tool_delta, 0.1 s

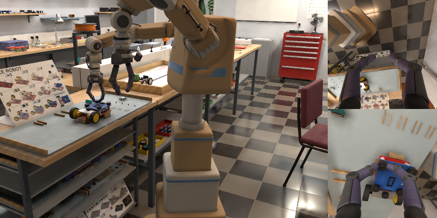R -363 503 1645, 1 100 0, 96 -1 -27, 16, tips 0 -17 145, 0 16 146. L -141 287 1070, 0 100 1, -57 0 -82, 31, tips 0 24 146, 0 -23 147. Base. Camera 588, 0 32 95, 100 -2 0

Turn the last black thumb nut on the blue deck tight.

R500499500501501506485t500532481i500453466 L500500500500500500501t500500500i500500500 B500500500
